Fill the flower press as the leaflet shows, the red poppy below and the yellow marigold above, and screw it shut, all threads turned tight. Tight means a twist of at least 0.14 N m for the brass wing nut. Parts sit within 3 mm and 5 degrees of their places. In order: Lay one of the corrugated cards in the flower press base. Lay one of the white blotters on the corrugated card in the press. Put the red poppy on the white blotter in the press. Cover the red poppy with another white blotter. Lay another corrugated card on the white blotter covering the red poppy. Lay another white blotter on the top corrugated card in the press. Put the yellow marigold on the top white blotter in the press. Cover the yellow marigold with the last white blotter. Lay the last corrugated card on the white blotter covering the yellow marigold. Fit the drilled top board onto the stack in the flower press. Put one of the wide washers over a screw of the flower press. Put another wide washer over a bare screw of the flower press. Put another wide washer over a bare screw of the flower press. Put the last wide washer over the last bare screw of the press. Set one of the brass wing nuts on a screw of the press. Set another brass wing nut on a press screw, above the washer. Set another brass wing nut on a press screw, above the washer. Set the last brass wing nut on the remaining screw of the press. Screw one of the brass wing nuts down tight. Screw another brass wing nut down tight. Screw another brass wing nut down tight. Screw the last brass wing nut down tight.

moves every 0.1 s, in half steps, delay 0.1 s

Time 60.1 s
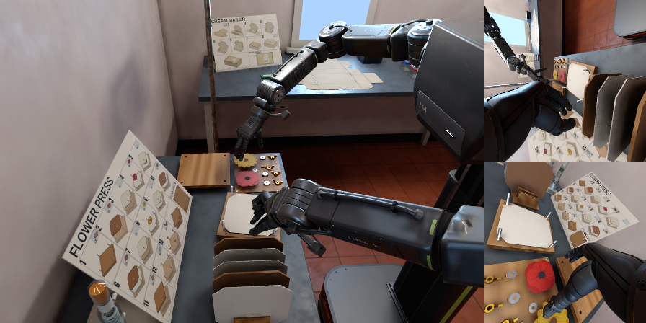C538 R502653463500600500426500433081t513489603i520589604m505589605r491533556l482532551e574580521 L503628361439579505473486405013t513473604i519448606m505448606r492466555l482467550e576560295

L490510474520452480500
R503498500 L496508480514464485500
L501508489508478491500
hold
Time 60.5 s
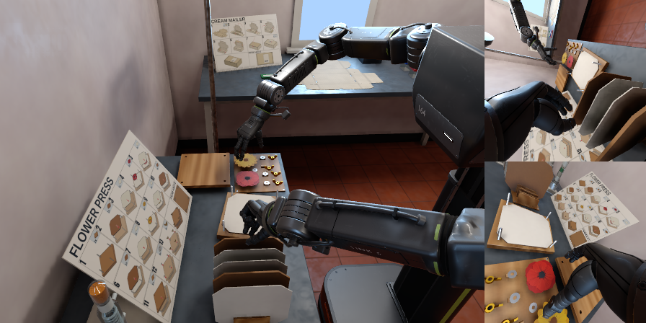C538 R502653463500600500426500433081t513489603i520589604m505589605r491533556l482532551e574581521 L500630356448586499500498400013t513473604i519448606m505448606r492466555l482467550e576559295

hold
hold
hold
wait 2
R500514494
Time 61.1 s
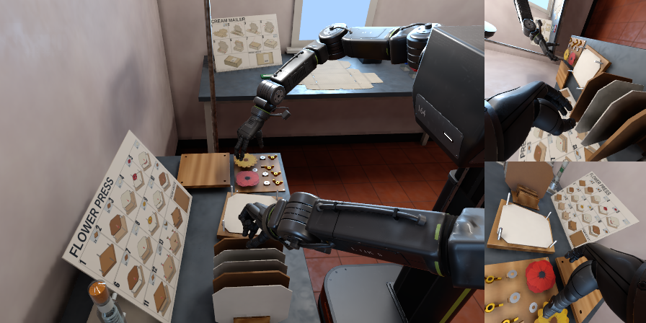C538 R502653463500600500426500433081t513489603i520589604m505589605r491533556l482532551e574581521 L500630355450587497505500400013t513473604i519448606m505448606r492466555l482467550e576559295

R498534489
R494560478
R490580471500498500500
R492588470
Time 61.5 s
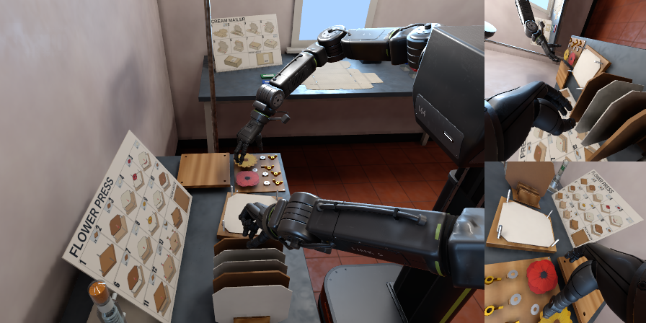C538 R502657462500600500426500432081t513489603i520589604m505589605r491533556l482532551e573583520 L500630355450587497505500400013t513473604i519448606m505448606r492466555l482467550e576559295

R493586474
R497574481
R499562490 L503498500
R500544494
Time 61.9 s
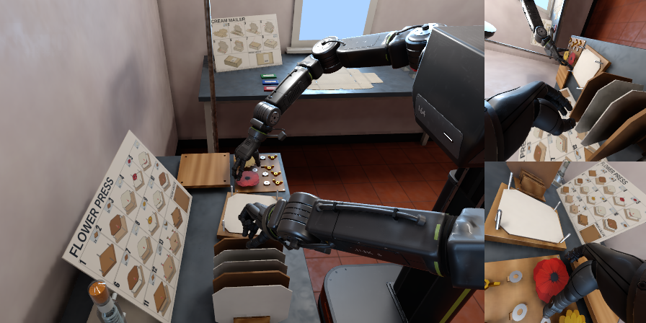C538 R500671458501600500427501432081t513489603i520589604m505589605r491533556l482532551e569591514 L500630355450587497505500400013t513473604i519448606m505448606r492466555l482467550e576559295

R501528499
hold
hold
hold
